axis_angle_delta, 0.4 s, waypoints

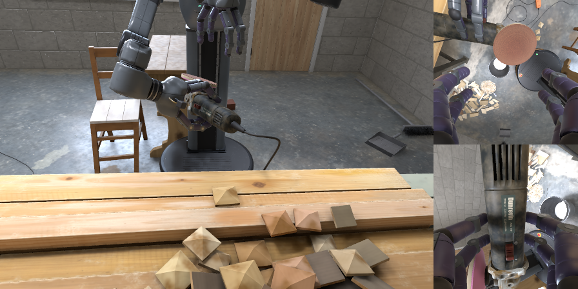R 678 -46 974, -32 82 -48, 33 -38 -87, 58, tips 22 -38 175, 22 40 175, -22 41 175, -22 -38 176. L 535 -8 1134, 0 0 -100, -85 -53 0, 127, tips 22 73 176, 22 -73 176, -22 -73 176, -22 73 176. Camera 1504 -103 1420, -82 9 -57, 8 100 4

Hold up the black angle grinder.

right position: -3.2 3.3 0.5; rotation: 0.54 0.68 -0.49 16.9; gripper: 4.3; thumb: 0.0 2.4 -0.8; index: 0.0 -3.8 -1.3; middle: 0.0 -4.0 -1.3; ring: 0.0 3.7 -1.3
left position: -1.1 -2.8 -2.0; rotation: 0.88 0.42 -0.23 0.1; gripper: 12.7; thumb: 0.0 0.0 0.0; index: 0.0 0.0 0.0; middle: 0.0 0.0 0.0; ring: 0.0 0.0 0.0
